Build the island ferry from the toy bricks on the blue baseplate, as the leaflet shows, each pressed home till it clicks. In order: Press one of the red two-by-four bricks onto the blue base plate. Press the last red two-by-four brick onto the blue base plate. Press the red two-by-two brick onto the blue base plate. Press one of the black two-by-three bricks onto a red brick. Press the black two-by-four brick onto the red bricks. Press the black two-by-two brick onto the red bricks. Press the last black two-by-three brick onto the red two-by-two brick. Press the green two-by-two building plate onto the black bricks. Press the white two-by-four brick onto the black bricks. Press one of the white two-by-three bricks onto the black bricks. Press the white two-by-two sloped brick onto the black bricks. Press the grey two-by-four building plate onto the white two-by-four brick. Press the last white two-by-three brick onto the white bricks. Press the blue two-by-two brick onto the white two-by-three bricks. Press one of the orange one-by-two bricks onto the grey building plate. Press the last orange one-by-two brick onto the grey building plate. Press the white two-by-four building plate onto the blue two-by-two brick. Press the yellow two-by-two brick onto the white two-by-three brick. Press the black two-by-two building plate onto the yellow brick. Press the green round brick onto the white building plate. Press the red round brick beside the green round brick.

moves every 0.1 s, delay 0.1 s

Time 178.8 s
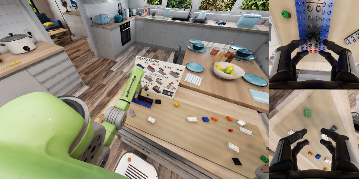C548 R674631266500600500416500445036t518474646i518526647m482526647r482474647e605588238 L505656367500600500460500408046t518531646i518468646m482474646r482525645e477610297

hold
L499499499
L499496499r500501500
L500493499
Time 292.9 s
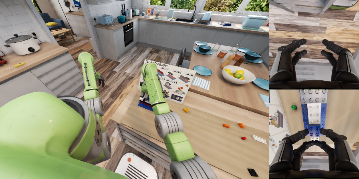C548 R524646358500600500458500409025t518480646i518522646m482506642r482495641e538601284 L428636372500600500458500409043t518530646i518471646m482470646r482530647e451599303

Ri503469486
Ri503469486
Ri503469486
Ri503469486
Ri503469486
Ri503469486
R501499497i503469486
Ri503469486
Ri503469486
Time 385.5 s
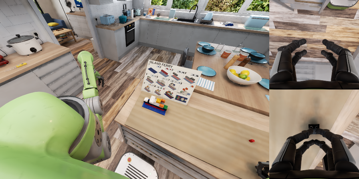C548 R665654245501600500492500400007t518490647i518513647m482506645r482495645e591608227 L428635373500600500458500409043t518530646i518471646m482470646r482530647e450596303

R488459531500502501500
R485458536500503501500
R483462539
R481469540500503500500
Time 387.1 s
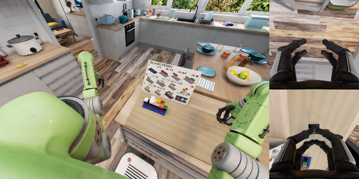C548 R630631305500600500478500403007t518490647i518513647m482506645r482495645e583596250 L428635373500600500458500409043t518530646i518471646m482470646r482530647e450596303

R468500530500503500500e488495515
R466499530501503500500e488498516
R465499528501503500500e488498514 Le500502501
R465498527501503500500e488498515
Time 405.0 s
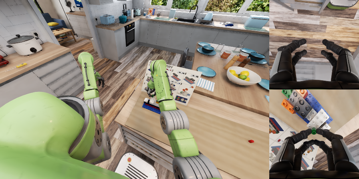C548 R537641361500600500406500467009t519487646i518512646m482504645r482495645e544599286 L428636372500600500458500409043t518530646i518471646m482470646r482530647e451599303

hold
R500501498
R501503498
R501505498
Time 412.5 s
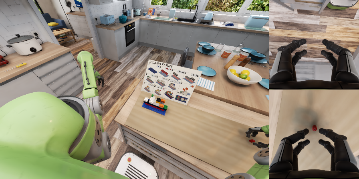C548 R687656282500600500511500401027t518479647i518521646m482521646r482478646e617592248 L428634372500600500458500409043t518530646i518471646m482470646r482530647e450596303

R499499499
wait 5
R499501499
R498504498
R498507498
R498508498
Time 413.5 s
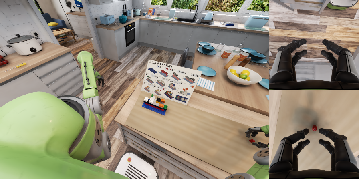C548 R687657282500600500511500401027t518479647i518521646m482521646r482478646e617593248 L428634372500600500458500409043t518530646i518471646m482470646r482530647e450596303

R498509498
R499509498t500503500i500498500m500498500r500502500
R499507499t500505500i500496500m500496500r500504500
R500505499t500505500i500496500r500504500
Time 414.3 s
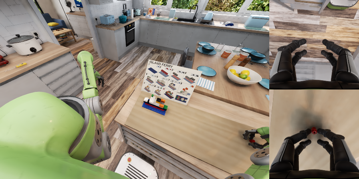C548 R687662282500600500511500401014t518486647i518516647m482516646r482484646e617596248 L428634372500600500458500409043t518530646i518471646m482470646r482530647e450596303

Ri500501500m500496501r500504501
Rt500499499i500500499m500496500r500504500
Rm500495500r500505500
Rm500495500r500506500
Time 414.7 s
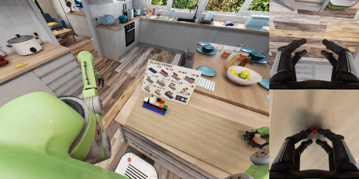C548 R686662282500600500511500401015t518486647i518516647m482511647r482488647e617596248 L428634372500600500458500409043t518530646i518471646m482470646r482530647e450596303

Rm500495500r500505500
Ri500498500m500499499r500502499
Rt500511496i500483494m500485492r500515492
Rt500521490i500470484m500472482r500528482
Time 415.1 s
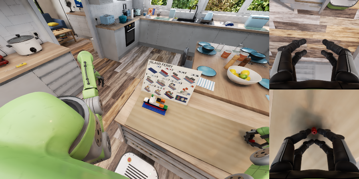C548 R686662282500600500511500401015t518485646i518516646m482507647r482493647e617596248 L428634372500600500458500409043t518530646i518471646m482470646r482530647e450596303

Rt500527485i500463477m500465475r500535475
hold
Ri500465478
hold
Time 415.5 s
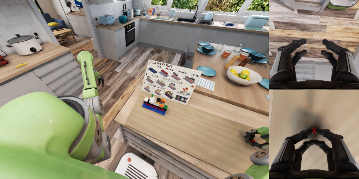C548 R686662282500600500511500401009t518488645i518513645m482505645r482495645e617596248 L428634372500600500458500409043t518530646i518471646m482470646r482530647e450596303

hold
R498496500
R497492500
R494485503
R489479505e493502503 Le500499501
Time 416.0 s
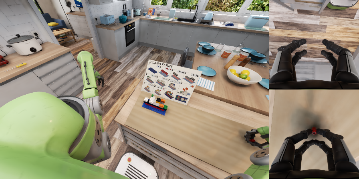C548 R686661282500600500510500401009t518488645i518513645m482505645r482495645e616595248 L428634372500600500458500409043t518530646i518471646m482470646r482530647e450596303

R483471509500499500500
R477466512
R471459516500499500500
R466457519499498501500
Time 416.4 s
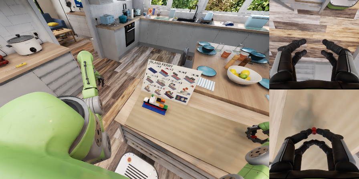C548 R680650285501600501511501401009t518488645i518513645m482505645r482495645e612595249 L428634372500600500458500409043t518530646i518471646m482470646r482530647e450595303

R462460520499498501500
R461466521500498501500
R460474520500498501500
R460480520
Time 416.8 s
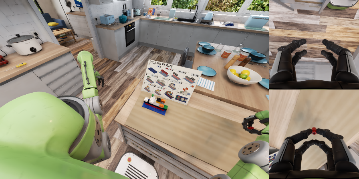C548 R666634294501600501514501401009t518488645i518513645m482505645r482495645e603590251 L428634372500600500458500409043t518530646i518471646m482470646r482530647e450595303

R459489520499498502500
R460494520
R460498519499498501500
R459499519500498501500
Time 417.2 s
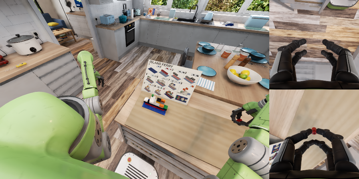C548 R648628303501600500516500401009t518488645i518513645m482505645r482495645e591589254 L428634372500600500458500409043t518530646i518471646m482470646r482530647e450595303

R459500518500498501500
R459500517500498501500
R459500517500498501500
R459499517500498501500
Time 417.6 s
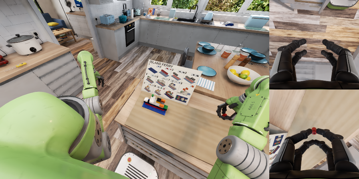C548 R633629310501600500519500402009t518488645i518513645m482505645r482495645e585590255 L428634372500600500458500409043t518530646i518471646m482470646r482530647e450595303

R460499516
R460499516500498500500
R459500516
R459500515500498501500
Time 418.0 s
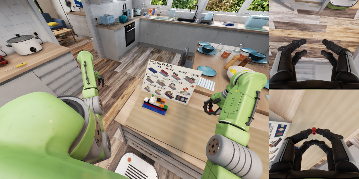C548 R617628318501600500521500402009t518488645i518513645m482505645r482495645e577591256 L428634372500600500458500409043t518530646i518471646m482470646r482530647e450595303

R459500514500498501500
R459500514500498501500
R459500514500498501500
R459499513
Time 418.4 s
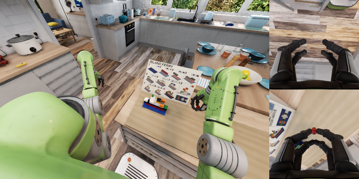C548 R597629325500600500524500403009t518488645i518513645m482505645r482495645e568592258 L428634372500600500458500409043t518530646i518471646m482470646r482530647e450595303

R459499513500498500500
R458499513
R458499512500498501500
R459500511501498501500
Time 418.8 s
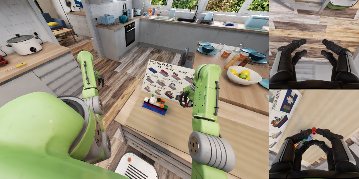C548 R582628330501600500526499404009t518488645i518513645m482505645r482495645e563592260 L428634372500600500458500409043t518530646i518471646m482470646r482530647e451595302

R459499511501498500500
R458500511500498500500
R458499511500498501500
R458499510e484496509
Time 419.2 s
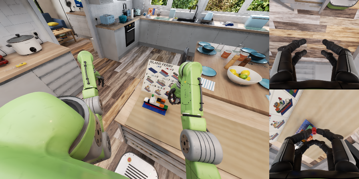C548 R565629336501600500529499404009t518488645i518513645m482505645r482495645e557593264 L428634372500600500458500409043t518530646i518471646m482470646r482530647e451595302

R458499510501498501500e483494508
R458501509e483495509
R459504508501498500500e483499510
R461507508
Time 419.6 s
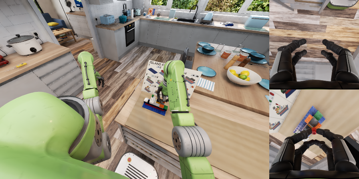C548 R548630341500600500531500405009t518488645i518513645m482505645r482495645e550592267 L428636372500600500458500409043t518530646i518471646m482470646r482530647e451596302

R466510507500499501500
R472511505500499501500
R479512503
R485512501501499500500
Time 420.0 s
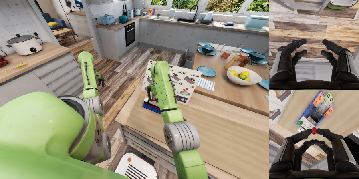C548 R533634344500600499533499406009t518488645i518513645m482505645r482495645e544593271 L428635372500600500458500409043t518530646i518471646m482470646r482530647e451596302

R492509500
R497506499
R500502499501500501500
hold
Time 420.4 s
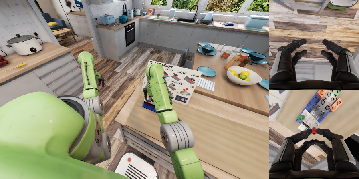C548 R529638345500600500534499406009t518488645i518513645m482505645r482495645e542596272 L428635372500600500458500409043t518530646i518471646m482470646r482530647e451596302

hold
hold
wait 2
R501500497
R502500497
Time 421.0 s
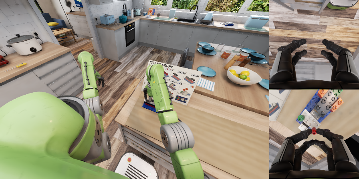C548 R529638345500600500534500406009t518488645i518513645m482505645r482495645e542597271 L428635372500600500458500409043t518530646i518471646m482470646r482530647e451596302

hold
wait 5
R500500499
R500501499
R500502499
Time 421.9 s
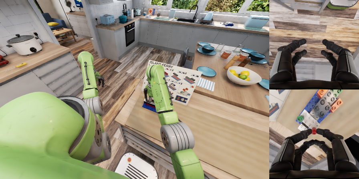C548 R529639345500600500534500406009t518488645i518513645m482505645r482495645e542597271 L428635372500600500458500409043t518530646i518471646m482470646r482530647e451596302

R500502499
R500502499
hold
R500501499
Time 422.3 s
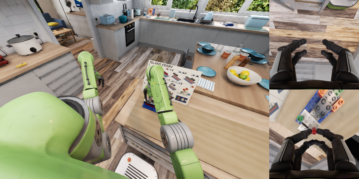C548 R529640345500600500534500406009t518488645i518513645m482505645r482495645e542598271 L428635372500600500458500409043t518530646i518471646m482470646r482530647e451596302

R500501498
R500501498
hold
R501500498
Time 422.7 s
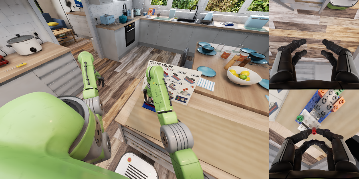C548 R529640345500600500534500406009t518488645i518513645m482505645r482495645e542599271 L428635372500600500458500409043t518530646i518471646m482470646r482530647e451596302

hold
hold
R501500499
hold
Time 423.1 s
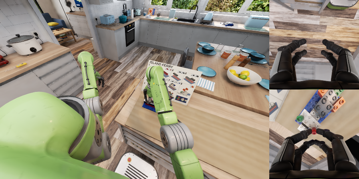C548 R529640345500600500534500406009t518488645i518513645m482505645r482495645e542599271 L428635372500600500458500409043t518530646i518471646m482470646r482530647e451596302

R500500499
R500501499
R500503499
R500504498
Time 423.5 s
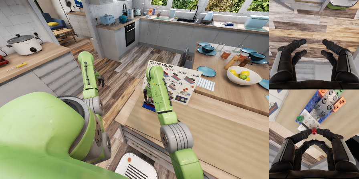C548 R529641345500600500534500406009t518488645i518513645m482505645r482495645e542599272 L428635372500600500458500409043t518530646i518471646m482470646r482530647e451596302

R500505498
R500504499
hold
hold
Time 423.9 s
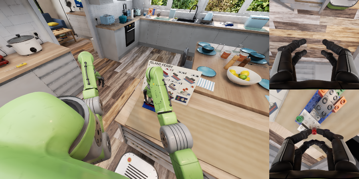C548 R529642345500600500534500406009t518488645i518513645m482505645r482495645e542600272 L428635373500600500458500409043t518530646i518471646m482470646r482530647e451596303

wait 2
R501501498t500513494i500480491m500481490r500519490
R501500498t500499500i500499500m500499500r500501500
Ri500501500m500501500r500499500
Rt500499500i500501500m500501500r500499500
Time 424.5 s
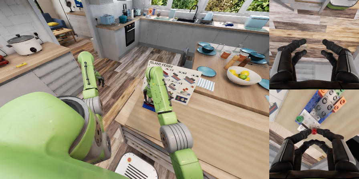C548 R529641345500600500534500406013t518486646i518515646m482506646r482493646e542599271 L428635373500600500458500409043t518530646i518471646m482470646r482530647e451596302

Rt500499500i500501500m500501499r500499499
Rt500498500i500502500m500502500r500498500
Rt500492500i500508500m500512500r500489500
Rt500491501m500513501r500488501
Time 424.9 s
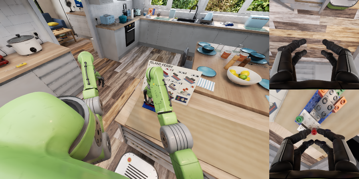C548 R529642345500600500534500406016t518484646i518516646m482508645r482491646e542600271 L428635372500600500458500409043t518530646i518471646m482470646r482530647e451596302

Rt500495501i500504501r500490501
R500499499t500500501r500494501
Rm500503500r500497500
Rt500501500i500499500
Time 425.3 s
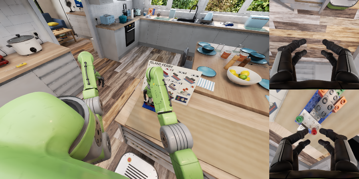C548 R529642345500600500534500406028t518478647i518522647m482520646r482480647e542600271 L428635372500600500458500409043t518530646i518471646m482470646r482530647e451596302

R500498498
R500496498
R501493498
R502488498
R504484498
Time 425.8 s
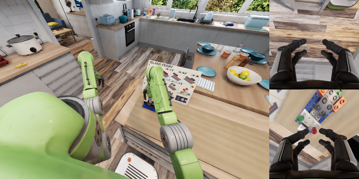C548 R529640345500600500534500406027t518479647i518522647m482522646r482479646e542599271 L428635372500600500458500409043t518530646i518471646m482470646r482530647e451596302

R509481497
R516481494
R526483492
R534487490
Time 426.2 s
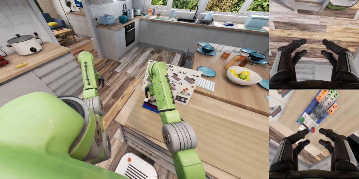C548 R532633344500600500534501406027t518479647i518522647m482522646r482479646e543594271 L428635372500600500458500409043t518530646i518471646m482470646r482530647e451596302

R543491487
R551496485t500497500i500503500m500503500r500497500
R555499484t500491500i500508500m500508500r500491500
R557500484t500486500i500514500m500513500r500486500
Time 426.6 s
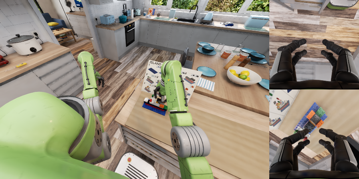C548 R549630340499600501534501406028t518478647i518522647m482522646r482478646e551592266 L428635372500600500458500409043t518530646i518471646m482470646r482530647e451596302

R557500484t500487500i500514500m500513500r500487500e522500491
R558500484i500509500r500491500e522502493
R558499484e522503495
R557500484e522501496
